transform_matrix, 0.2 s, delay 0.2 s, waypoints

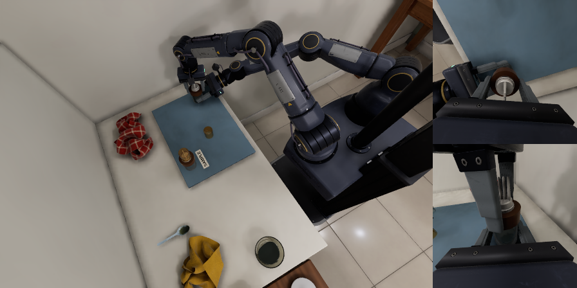R 571 397 844, 20 94 -29, 98 -21 0, 51. L 571 395 890, 0 0 -100, 50 87 0, 59. Base. Camera -77 616 1667, 41 -17 -90, -54 -83 -9
right matrix: 0.061 0.978 0.197 0.571 0.287 -0.206 0.936 0.397 0.956 -0.001 -0.293 0.844; gripper: 0.051
left matrix: -0.869 0.495 -0.002 0.571 0.495 0.869 0.003 0.395 0.004 0.001 -1.000 0.890; gripper: 0.059
base: 0.000 0.000 0.000

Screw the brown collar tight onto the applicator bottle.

right matrix: 0.065 0.978 0.196 0.571 0.296 -0.207 0.932 0.397 0.953 -0.002 -0.303 0.844; gripper: 0.040
left matrix: -0.106 0.994 0.000 0.571 0.994 0.106 0.002 0.395 0.002 0.000 -1.000 0.890; gripper: 0.050
base: 0.000 0.000 -0.001
